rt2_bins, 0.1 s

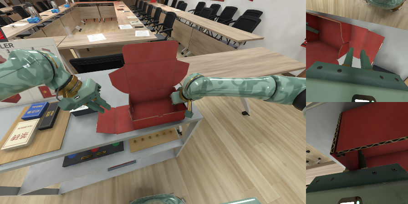R 557 -185 25, 45 5 -89, -11 99 0, 9. L 487 148 118, 4 -42 -91, -10 90 -42, 21. Base. Head -8 48. Camera 214 -10 437, 66 -9 -75, -13 -99 0

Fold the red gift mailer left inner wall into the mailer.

0 128 128 128 128 128 128 239 124 145 122 116 126 128 248 128 128 128 128 128
